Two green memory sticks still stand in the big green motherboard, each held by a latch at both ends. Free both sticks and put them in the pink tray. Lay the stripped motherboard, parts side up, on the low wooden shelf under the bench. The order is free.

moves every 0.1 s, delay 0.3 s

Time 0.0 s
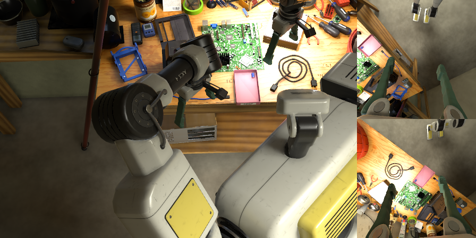C560 R569774466500600500428500431124e638669454 L495767407500600500428500431124e465661342

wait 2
R501500501
R501500502
R502500503500500501500
R503499503
R504499504501500502500
R505500506
R506500507501500502500e510502497
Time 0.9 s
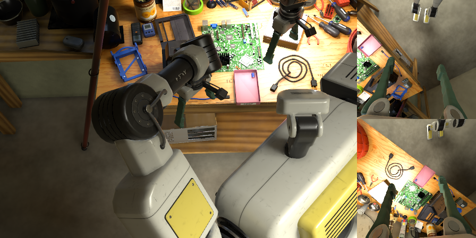C560 R570774467499600500428500431124e639670454 L495767407500600500428500431124e465661342

R506500508501499502500e512502496
R507500508501499503500e514505497
R508500508501499503500e515507497
R508500508501499503500e516507497
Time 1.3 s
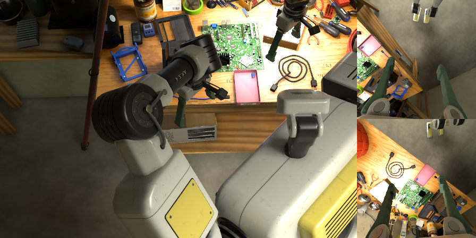C560 R572774469497600501428498431124e643672454 L495767407500600500428500431124e465660342

R509502508501499503500e516509497
R508502509502499503500e517510497
R509504509502499503500e517512497
R509504508501498504500e518514497
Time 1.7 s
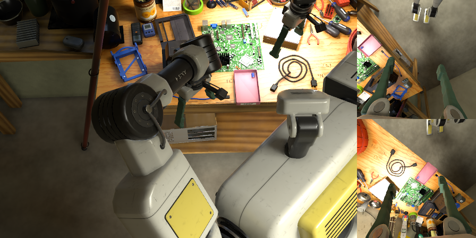C560 R576774472492600502429496429124e650675452 L495768407500600500428500431124e465661342

R508505508501497504500e519515498
R507506507501497504500e518516498
R506508506501497504500e517518498
R505509506501497504500e517521499
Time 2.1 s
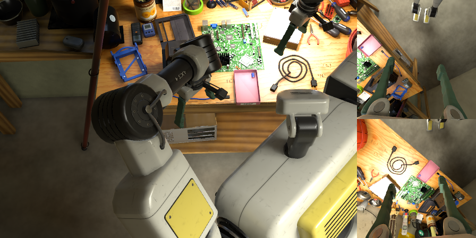C560 R580775476486599504431494427124e658680450 L495767407500600500428500431124e465661342

R504510505501496505500e516522499
R502511504502495505500e515523500
R500512502502494504500e513523501
R498513501501493504500e509526503
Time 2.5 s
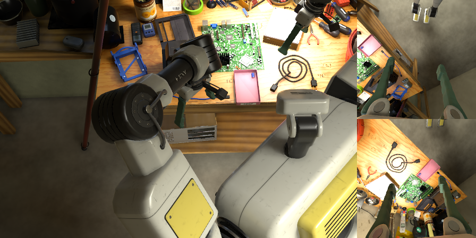C560 R582778479479598505436490424124e666689449 L495767407500600500428500431124e465661342

R496514501501493505500e509528502
R493514500502492505500e507528503
R490515498502491505500e503528505
R487515497502491505500e501529506
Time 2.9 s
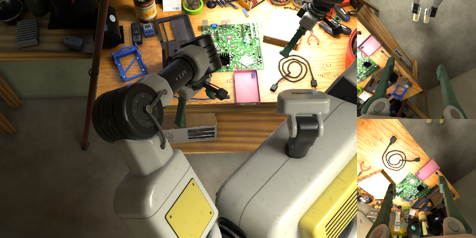C560 R583784480472596504444487418124e672700450 L495768407500600500428500431124e465661342

R485515496502490504500e499530508
R482514495503489504500e496530509
R479514494503488504500e492528510
R477513493503487504500e490526511
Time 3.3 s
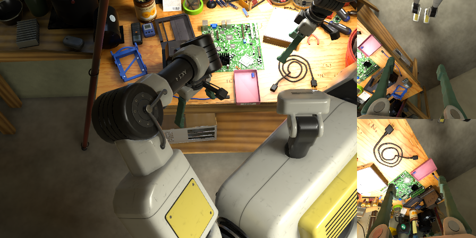C560 R578790480464593503456486411124e674713451 L495767407500600500428500431124e465660342

R476512491504487504500e489526511
R473510491505486504500e487521511
R469510488505484505500e482522513
R463506487507481505500e478521515
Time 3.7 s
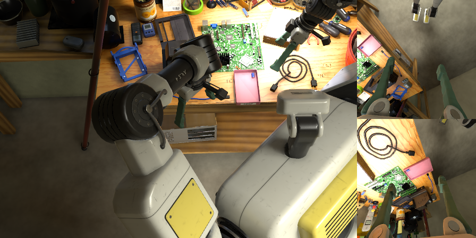C560 R569797477458591499475487404124e671726456 L495768406500600500428500431124e465660342

R467507488507483503500e475520515
R470505489507484503500e476514513
R471505487507483503500e475511513
R471503487508483502500e475509513
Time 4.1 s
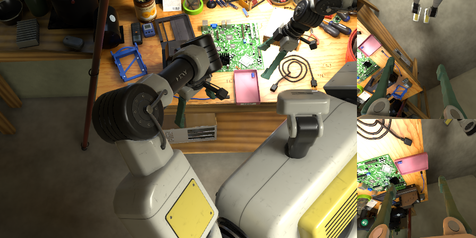C560 R557801473453588496498494400124e664735462 L495767407500600500428500431124e465661342

R472502487509483502500e471505513
R472500488509483502500e472502512
R473500488509483501500e471501512
R474498489510483501500e470498511
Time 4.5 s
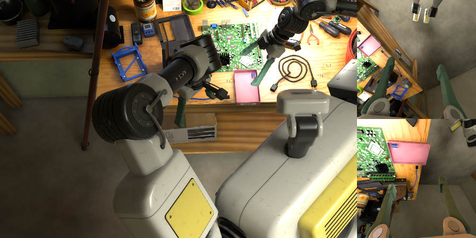C560 R543803468452587494524506403124e652741468 L495768407500600500428500431124e465661342

R476497489511483501500e471495510
R478497490511484500500e471493509
R479497491511484500500e471491508
R480496493512485500500e472489507
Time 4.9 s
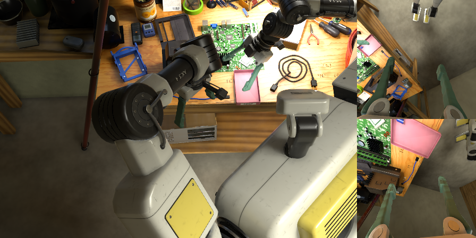C560 R531803464452588494548520415124e640741474 L495767407500600500428500431124e465661342

R482497494512485499500e473488506
R484495495512485499500e473486504
R485495496512486499500e477485504
R487496497511487499500e476485502
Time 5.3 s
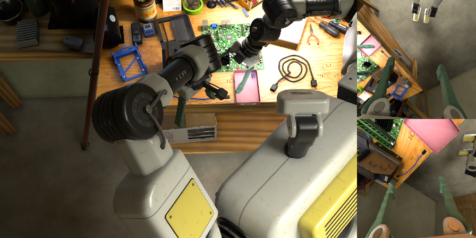C560 R522801460454589498567533434124e627737478 L495768407500600500428500431124e465661342

R488495498511488498500e478484502
R489494500511489498500e479483501
R490495500511489498500e480484500
R491494501511489498500e481484499
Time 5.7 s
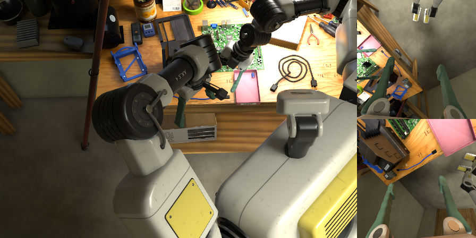C560 R514799459456590505582542460124e614729480 L495767407500600500428500431124e465660342

R492494502510490498500e485484499
R494495503509492498500e486485498
R494495503509493498500e486485498
R495495503508493498500e489485498
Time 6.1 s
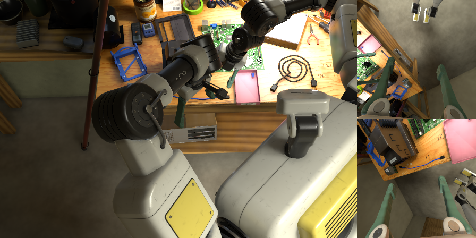C560 R510797459458590511588543479124e607723481 L495767407500600500428500431124e465660342

R496496503507493498500e491488498
R496495503507494498500e491489498
R497496502506495499500e491491497
R497496503505496499500e494491498
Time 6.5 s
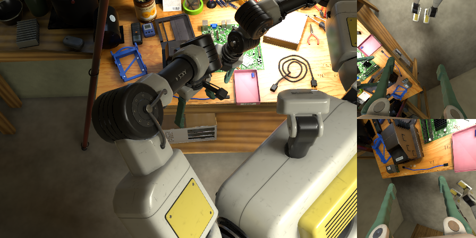C560 R508795460460590518591542496124e601717480 L495768407500600500428500431124e465661342

R498498502504497499500e494493498
R498497502503498499500
R499499501502498499500
R500499501
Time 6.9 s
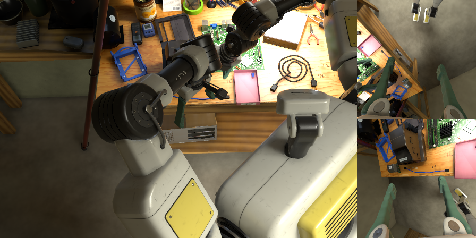C560 R506793461460589523592539507124e598712479 L495768407500600500428500431124e465661342

R500499500501500500500
R500500500
hold
hold
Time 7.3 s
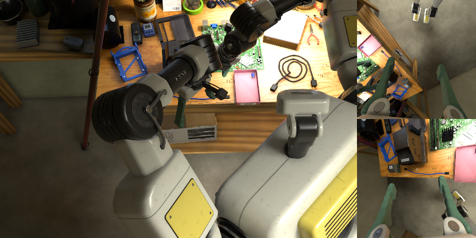C560 R506792462461588525592538511124e597711479 L495767407500600500428500431124e465661342

hold
R500505500e499511502 L500505500
R500513499499500499500e497529505 L500512500499500499500e492515505
R501521500e495542507 L500520500e488525507
R500526501e495543507 L499525501e488529507
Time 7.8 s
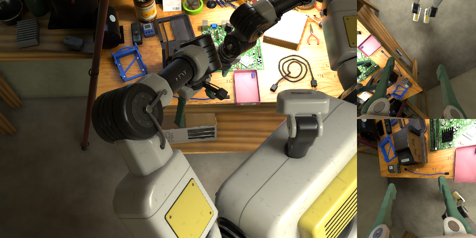C560 R506792462461588526592538511124e596711479 L495767407500600500428500431124e465661342

R500525501e496532506 L500524501e490528506
R500521500e496522504 L501520500e492526505
R500519499e497518503 L501520499e492525504
R500518499e497517503 L500519499e493524504
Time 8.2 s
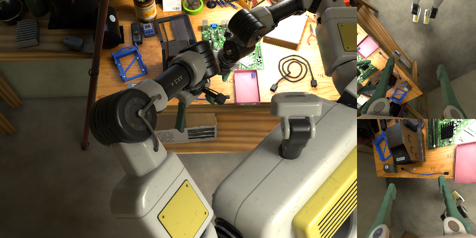C560 R506801462461589524592537511124e595727481 L495776407501600499428500431124e460670345

R499517501e498516503 L499518500e494522503
R499517501e498516503 L499518501e494522503
R500517500e498516502 L501517500e494523503
R500517500e499516502 L501517500e494524504
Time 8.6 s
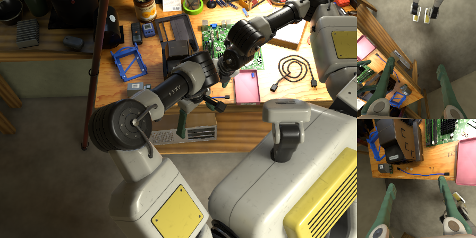C560 R506810462461589525592537511124e593736483 L495785406501600499428500431124e457682347

R500515500501500501500e499515502 L500515500501500501500e494523503
R500509500e499511501 L500510500e495520502
Le497511502
hold
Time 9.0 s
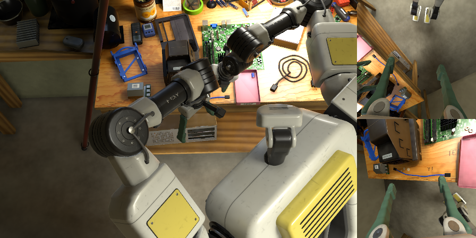C560 R506818462461589525592537511124e592743484 L495793407501600499428500431124e454692348

L500500500
R500502500
hold
R500501502499500499472 L501501502500499500479
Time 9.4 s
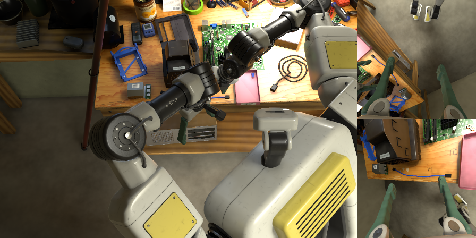C560 R506820462460588526592538511124e592746484 L495795407500600500428500431124e452697349

R501502508499500497500e502493499 L506502506501497498500
R502504517498501494460e504487499 L514504512502495495460
R502507527495502490460e503482498 L521506520503492492467
R503509535494502487460e498478496 L527508527503489491460
